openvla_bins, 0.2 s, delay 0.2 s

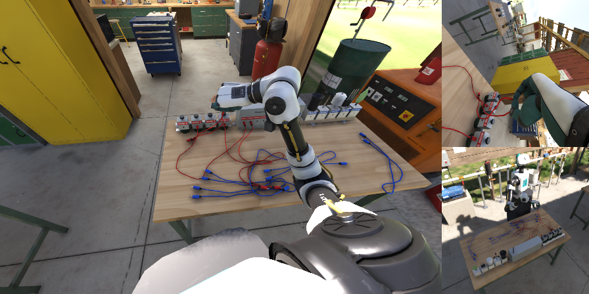R 4 -132 538, -26 8 96, -96 -8 -25, 0, tips 18 39 107, 19 52 108, 7 45 63, -10 43 56, -22 41 51. Base. Head -22 48. Camera 635, 0 -66 -75

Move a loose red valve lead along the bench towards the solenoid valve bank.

147 148 143 93 146 134 0 128 128 128 128 128 128 128 128 128 128 128 128 128 128 128 128 128 128 128 128
